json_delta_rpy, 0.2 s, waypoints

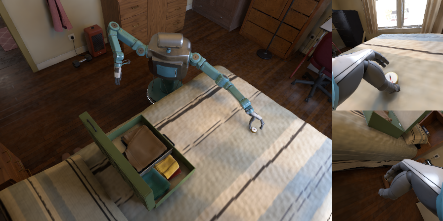R 472 -376 89, -6 0 -100, 100 0 -6, 36, tips 15 21 124, 21 72 125, 4 72 125. L 657 817 44, 57 14 -81, 12 -99 -9, 73, tips 15 -3 124, 21 -91 125, 4 -90 125. Base. Camera 1717 172 1409, -61 -5 -79, -18 98 7

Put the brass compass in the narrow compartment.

{"right": {"thumb": {"thumb_x": 0.4, "thumb_y": -0.9, "thumb_z": 0.8}, "index": {"index_x": 0.0, "index_y": 0.1, "index_z": 0.0}, "middle": {"middle_x": 0.4, "middle_y": 0.0, "middle_z": 0.0}}, "left": {"position": {"x": 0.0, "y": 0.0, "z": -6.0}, "thumb": {"thumb_x": 0.1, "thumb_y": 0.7, "thumb_z": 0.0}, "index": {"index_x": 0.0, "index_y": -0.4, "index_z": 0.0}, "middle": {"middle_x": 0.0, "middle_y": -0.2, "middle_z": 0.0}}, "base": {"forward": 0.1, "left": 0.1, "turn_left": 0.0}}
